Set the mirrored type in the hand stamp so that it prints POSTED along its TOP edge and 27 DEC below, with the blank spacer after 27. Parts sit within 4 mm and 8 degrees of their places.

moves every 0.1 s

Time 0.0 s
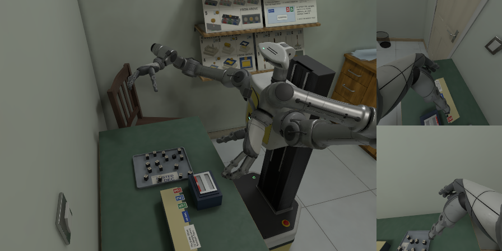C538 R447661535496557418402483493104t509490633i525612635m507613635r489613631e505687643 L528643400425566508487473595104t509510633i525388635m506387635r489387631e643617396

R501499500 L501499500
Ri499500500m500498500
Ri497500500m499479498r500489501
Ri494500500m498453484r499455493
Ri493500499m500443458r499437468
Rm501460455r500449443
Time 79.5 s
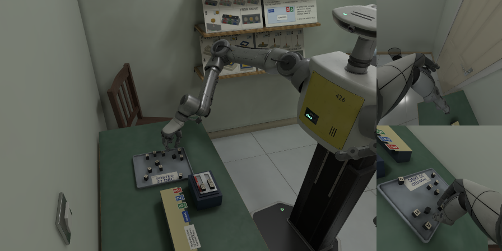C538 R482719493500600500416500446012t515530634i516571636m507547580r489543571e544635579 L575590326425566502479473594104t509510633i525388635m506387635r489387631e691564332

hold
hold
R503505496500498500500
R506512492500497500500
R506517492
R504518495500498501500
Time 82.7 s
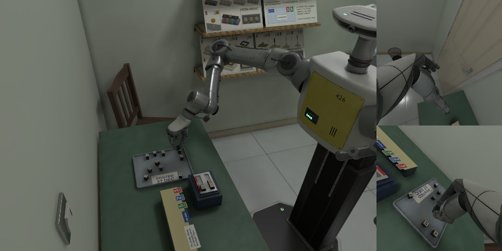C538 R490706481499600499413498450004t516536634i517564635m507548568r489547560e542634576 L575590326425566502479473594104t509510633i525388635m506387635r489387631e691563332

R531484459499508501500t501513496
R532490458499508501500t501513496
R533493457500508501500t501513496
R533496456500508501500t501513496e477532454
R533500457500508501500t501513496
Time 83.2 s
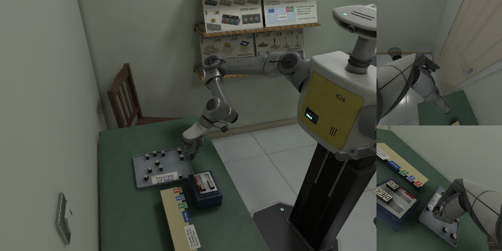C538 R505701462497600498408496462004t516536634i517564635m507548568r489547560e532648560 L575590326425566502479473594104t509510633i525388635m506387635r489387631e691563332

R532502458500507501500t501513496
R529504462500506501500t501513496
R525505468500504501500t501513496e491523455
R519506476t501513496
R513505483t501513496
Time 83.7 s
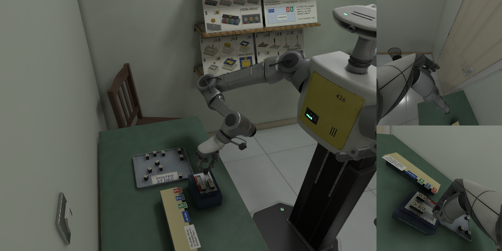C538 R519703442494600498404494472004t516536634i517564635m507548568r489547560e527662536 L575590326425566502479473594104t509510633i525388635m506387635r489387631e691563332

R509504491t501513496
Rt501513496
Rt501513496
R500499501t501513496
Rt501514496
Rt501514496
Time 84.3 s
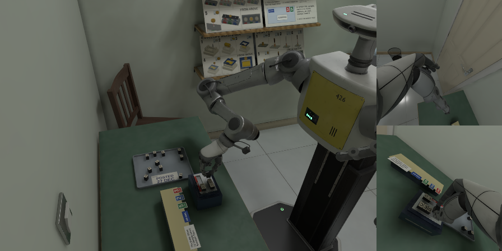C538 R522705439495600498404494472004t516536634i517564635m507548568r489547560e527664533 L575590326425566502479473594104t509510633i525388635m506387635r489387631e691564332

R501500501500501500500t501514496
R500500502t501514496
hold
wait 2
R502500502
R502501502500499501500
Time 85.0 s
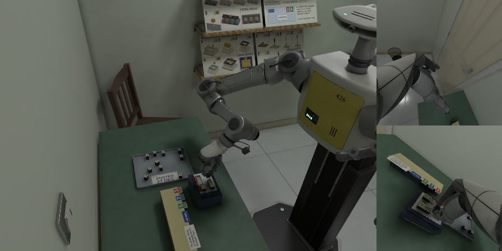C538 R522705439495600499404495472004t516536634i517564635m507548568r489547560e527665533 L575590326425566502479473594104t509510633i525388635m506387635r489387631e691564332

R503502502499499503500
R502502502499500504500
R503503502498500504500
R502504501498500505500
R502505501499500505500
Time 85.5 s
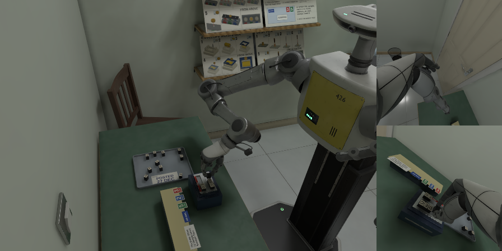C538 R522706440489599497405489472004t516536634i517564635m507548568r489547560e528667534 L575590326425566502479473594104t509510633i525388635m506387635r489387631e691564332

R502506500
R502506500499500502500
R501504500
R501503501
R501501501500500500500
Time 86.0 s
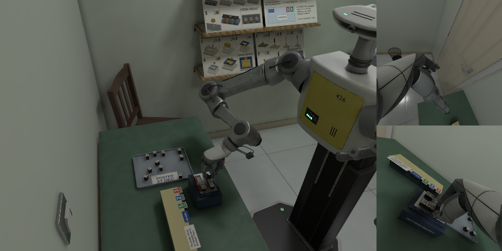C538 R522709439485599496405484472004t516536634i517564635m507548568r489547560e530669534 L575590326425566502479473594104t509510633i525388635m506387635r489387631e691563332

R502501501
R503500501
R502500501501500498500
R500501501501500495500
R498502501502500493500e496493500
